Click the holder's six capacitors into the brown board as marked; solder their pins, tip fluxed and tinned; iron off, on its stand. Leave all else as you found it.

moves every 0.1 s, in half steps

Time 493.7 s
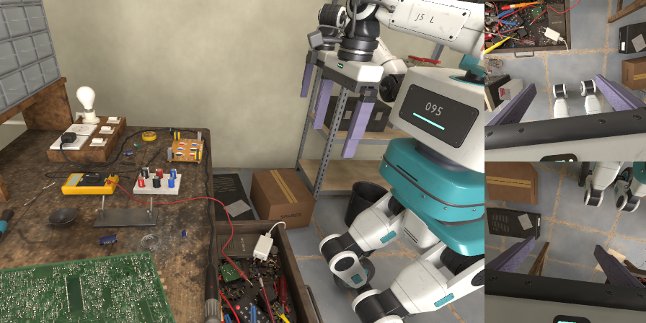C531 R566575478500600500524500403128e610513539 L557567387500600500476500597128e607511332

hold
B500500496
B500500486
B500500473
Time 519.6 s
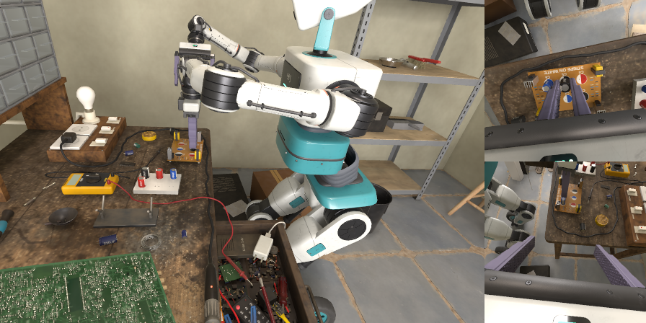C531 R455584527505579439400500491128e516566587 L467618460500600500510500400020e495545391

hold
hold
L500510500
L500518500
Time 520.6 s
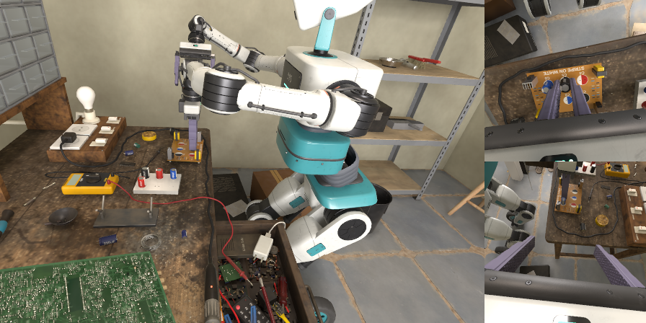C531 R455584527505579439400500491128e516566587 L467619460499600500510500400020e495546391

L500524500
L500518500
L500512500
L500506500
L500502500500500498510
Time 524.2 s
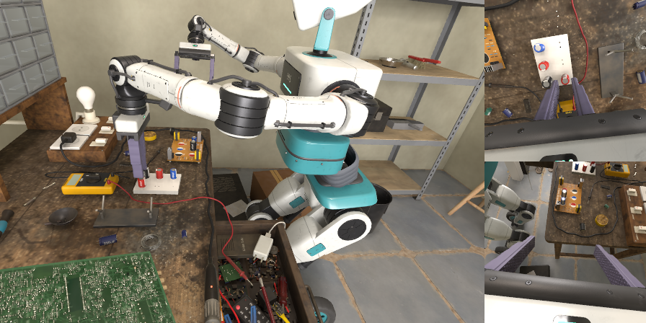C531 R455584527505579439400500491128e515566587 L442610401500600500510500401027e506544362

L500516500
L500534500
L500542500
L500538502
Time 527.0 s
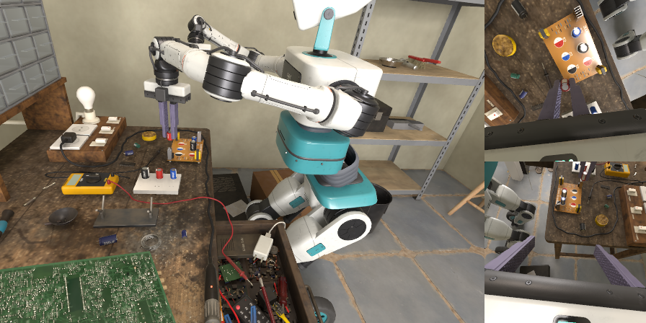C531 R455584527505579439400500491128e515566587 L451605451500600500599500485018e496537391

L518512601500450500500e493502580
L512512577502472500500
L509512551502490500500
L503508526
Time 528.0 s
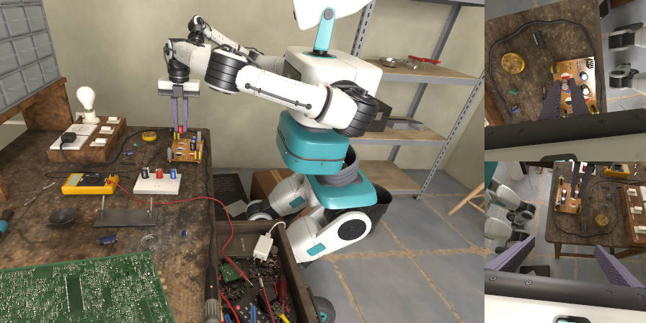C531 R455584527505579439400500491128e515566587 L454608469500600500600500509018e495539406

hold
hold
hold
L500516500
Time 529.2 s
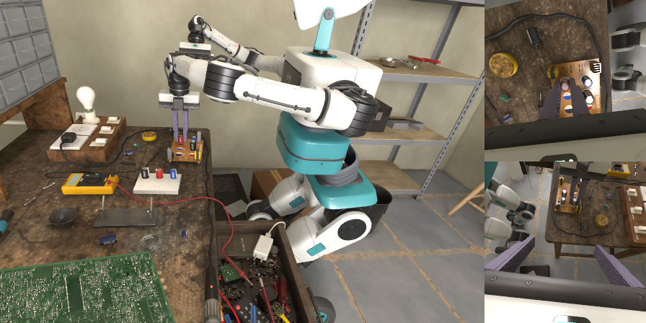C531 R455584527505579439400500491128e516566587 L454618469500600500600499510018e494544405

L500510500
L500518500e500500502
L500524498
L500530498
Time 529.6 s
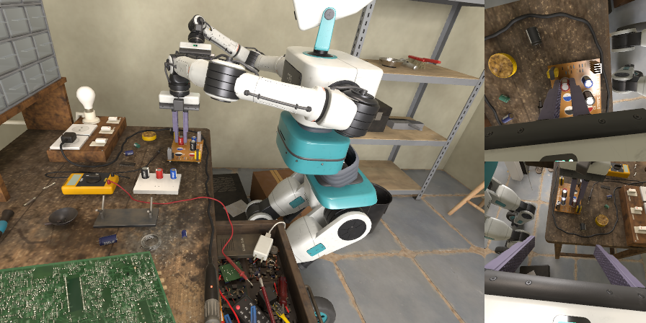C531 R455584527505579439400500491128e515566587 L454619469500600501600500510019e494544405

L500530498
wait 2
L500518498
L500512498
L500506498
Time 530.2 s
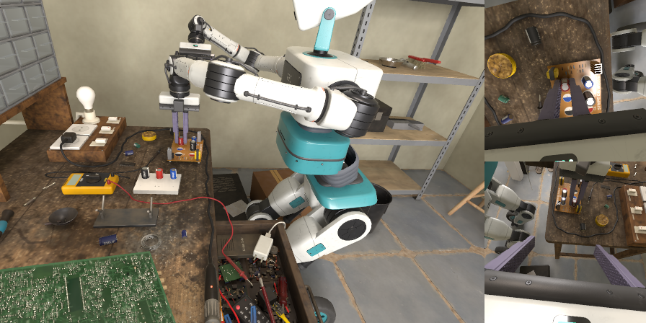C531 R455584527505579439400500491128e515566587 L454619469500600501600500510018e494544405

L500502498498500500510
L500500498498500500507
hold
hold
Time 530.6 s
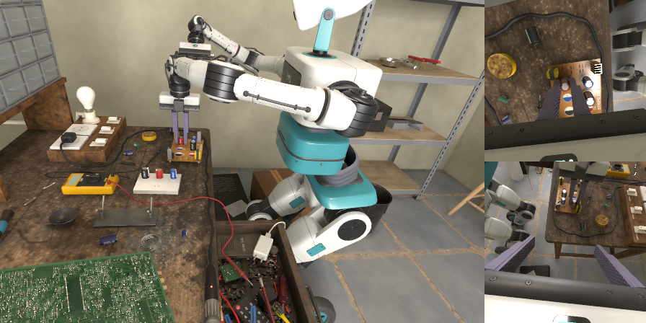C531 R455584527505579439400500491128e515566587 L454619469500600500600500510028e494544405

hold
hold
hold
hold
L500484500
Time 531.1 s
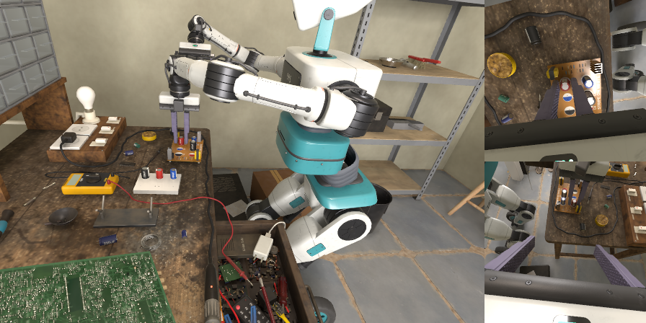C531 R455584527505579439400500491128e515566586 L454619468500600500600500510025e494544405

L500464500500500500503
L501440490
L503430475
L508452438e508468440
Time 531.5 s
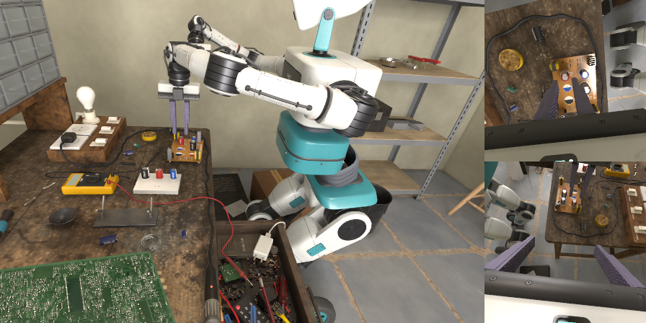C531 R455584527505579439400500491128e515566586 L454608466500600500600500510028e495539403

L513482403e513480403
L513498387e520490392
L515502387500498498500e527494398
L515504387
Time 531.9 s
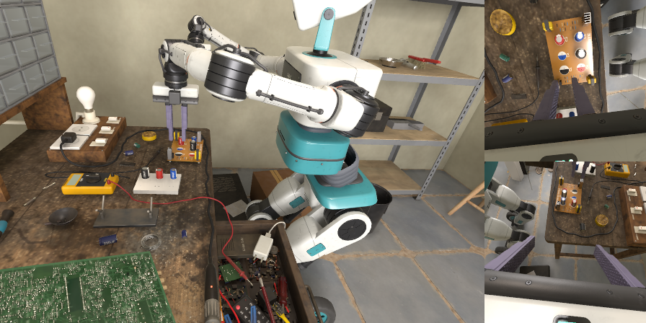C531 R455584527505579439400500491128e516566587 L457605443499600500599500510028e499535380

L513506387
L512512397
L512518410
L509520432e528506454
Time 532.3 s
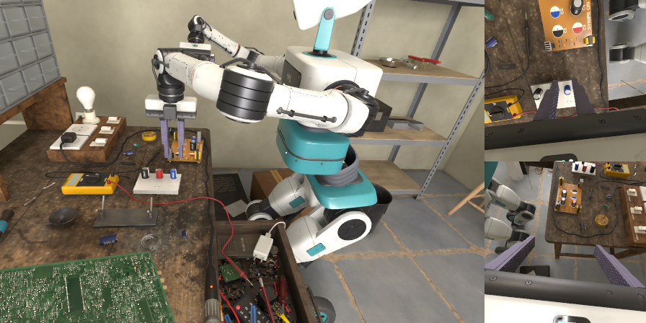C531 R455584527505579439400500491128e516566587 L460608420500600501599500511028e507538361

L506516457
L504506481
hold
hold
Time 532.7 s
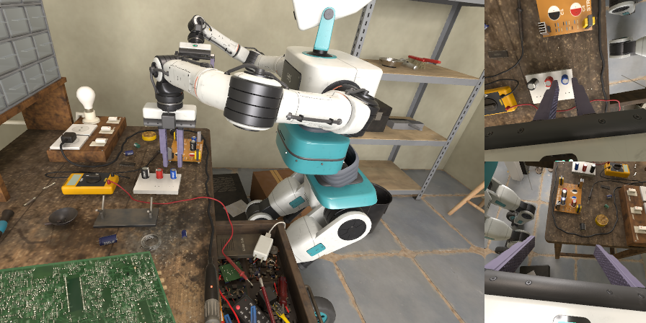C531 R455584527505579439400500491128e516566587 L461610414500600500599500511028e510538357

hold
L498518500
L498534500
L500540500
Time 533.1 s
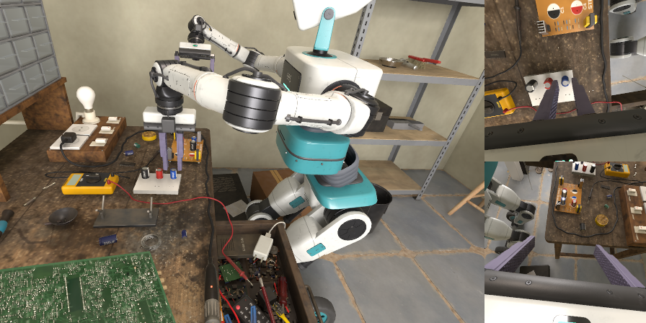C531 R455584527505579439400500491128e516566587 L460614414500600500599500511028e509540358

L500536500
L500524500
hold
hold
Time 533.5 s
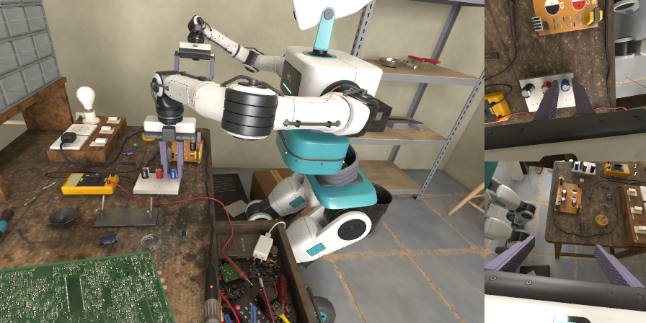C531 R455584527505579439400500491128e515566587 L460619414500600500599500511028e509543358

L500498500500500500472
hold
L500500500
hold
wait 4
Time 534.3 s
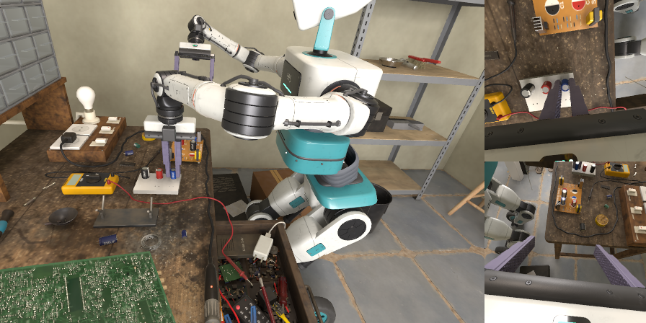C531 R455584527505579439400500491128e516566587 L460619414500600500599500511016e509543358

L500480500
L500458500500498500500
L499442506500492500500e503470506
L498438516500480500500e500462514
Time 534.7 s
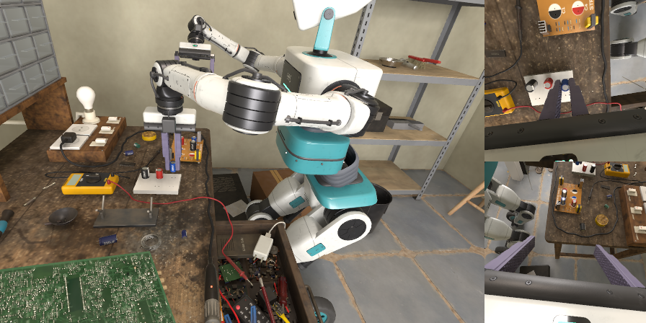C531 R455584527505579439400500491128e516566587 L460611415500600500599500513016e509539358

L496456533500456500500
L493480551500434500500
L490494562500422500500
L491498566500416500500e475484554
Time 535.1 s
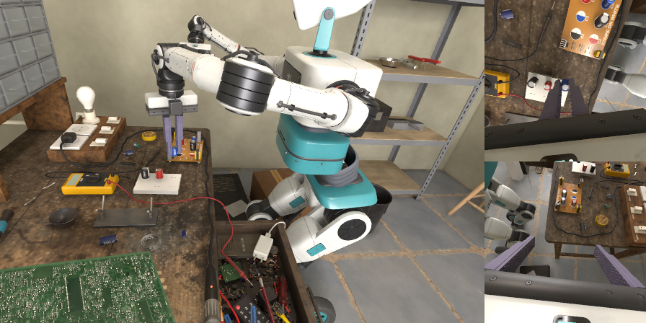C531 R455584527505579439400500491128e515566587 L459605425500600500583500556016e506534366

L491500568500414500500e479480555
L491500570502414502500
L491502570500414502500
L492504574500416500500
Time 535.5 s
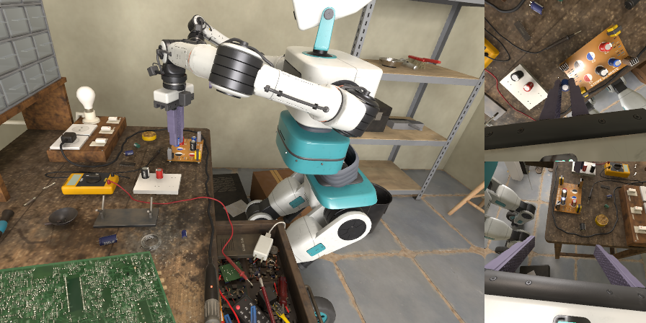C531 R455584527505579439400500491128e515566587 L457605440500600500531500595016e501531379

L490508574502432500500
L489510572502450500500e486500564
L492512562500470500500e492500558
L494510547500488502500
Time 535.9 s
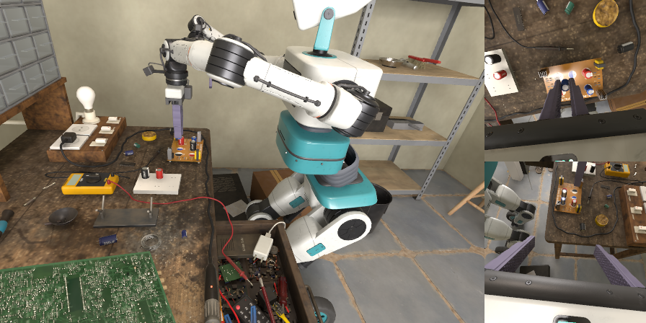C531 R455584527505579439400500491128e515566587 L455607456500600499492501600016e498532394

L497508525
L499502508
hold
L500500500500500500500
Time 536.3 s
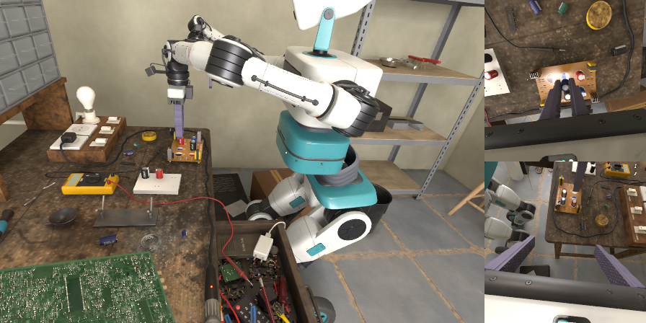C531 R455584527505579439400500491128e516566587 L455608459500600500491500600016e497532397

L500502498
L500516500
L500532500
L500540500
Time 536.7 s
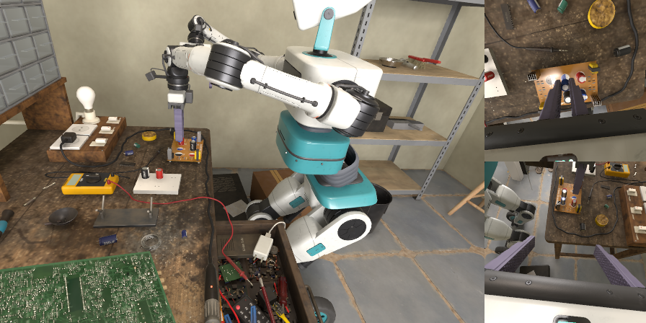C531 R455584527505579439400500491128e516566587 L455612459500600500491500600016e497534397

L500540500
L500528500
L500516500
L498506500
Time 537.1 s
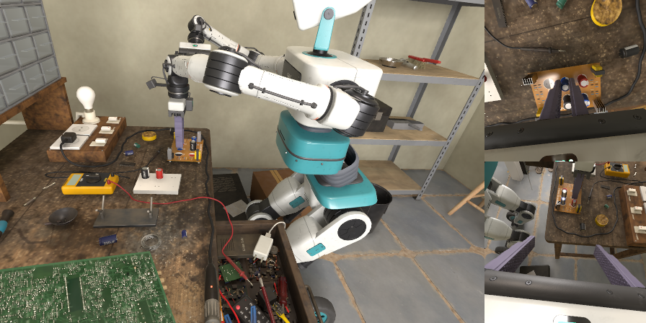C531 R455584527505579439400500491128e516566587 L455618459500600500491500600016e496538397

hold
hold
L500510500
L500518500
L500524500
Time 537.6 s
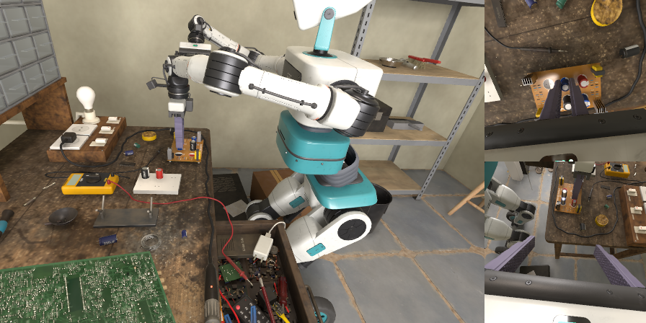C531 R455584527505579439400500491128e516566587 L455618459500600500491500600016e496538397

L500530500
L500526500e499506504
hold
hold
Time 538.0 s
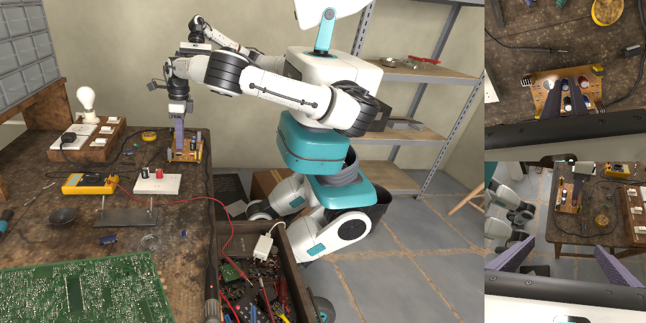C531 R455584527505579439400500491128e516566587 L455619459499600500490500600016e496538397

hold
L500518500
L500512500
L500506500
L500502500500500500510
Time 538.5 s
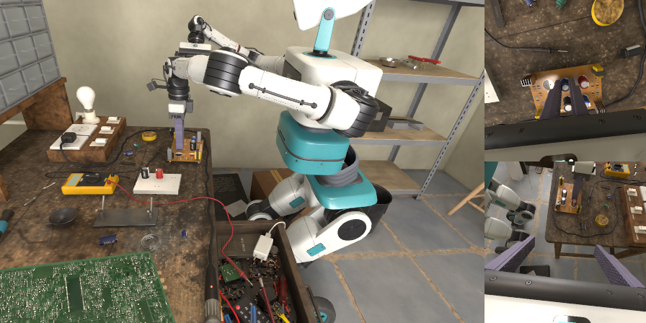C531 R455584527505579439400500491128e515566587 L455619459500600500490500600016e496538397

L500500500500500500507
hold
hold
hold
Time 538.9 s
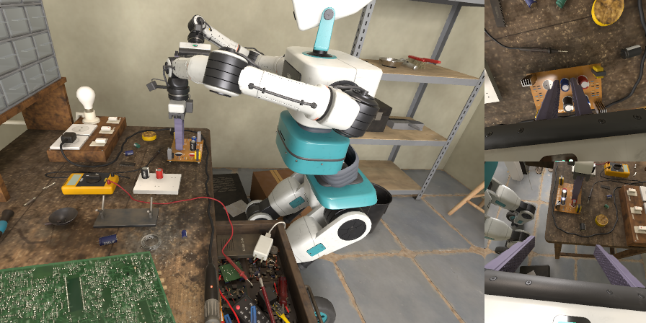C531 R455584527505579439400500491128e515566587 L455619459500600500490500600023e496538397

hold
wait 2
L500482500
L500460498500500500505
L498438484
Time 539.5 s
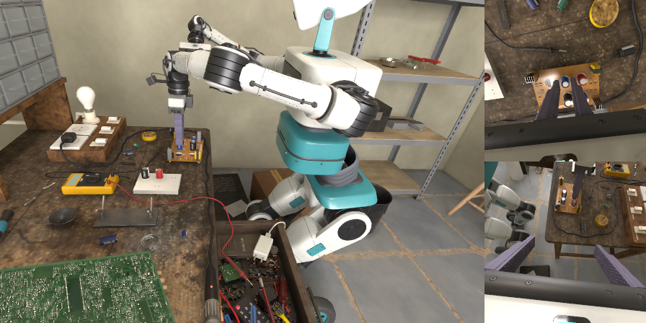C531 R455584527505579439400500491128e515566586 L455613459499600500491500600023e496536397

L497432464
L494454428e517472443
L490486394500498498500e522484420
L488502381
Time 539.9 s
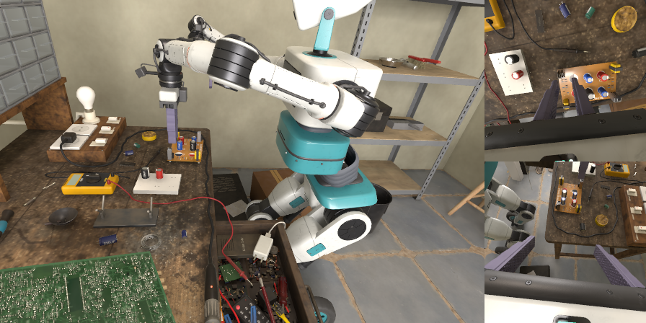C531 R455584527505579439400500491128e516566587 L453605441500600500490500599028e500530385

L490506382
L491512388
L493520400e526510438
L494520426e521506459
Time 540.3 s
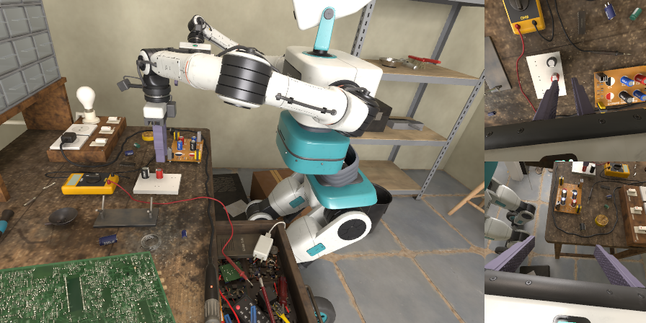C531 R455584527505579439400500491128e516566587 L451608417500600500489500599028e505533367

L496516454
L497510478
L499502492
hold
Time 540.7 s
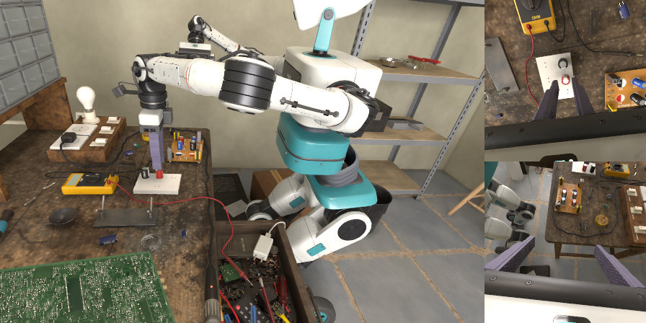C531 R455584527505579439400500491128e515566587 L450610413500600500490500599028e507534364

hold
L500518502
L500536502
L500542500
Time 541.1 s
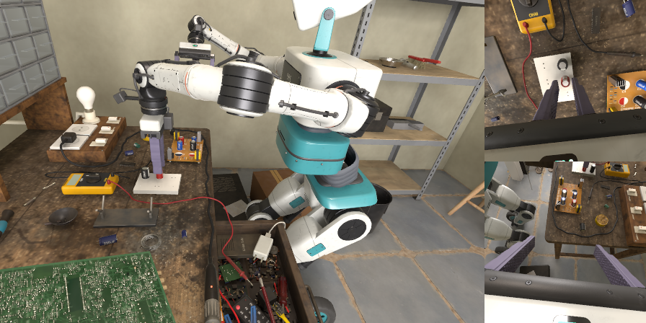C531 R455584527505579439400500491128e515566587 L451615413500600500490500599028e506536364

L500536500
L500522500
hold
L500500500
L500500500500500500472
L500500500
hold
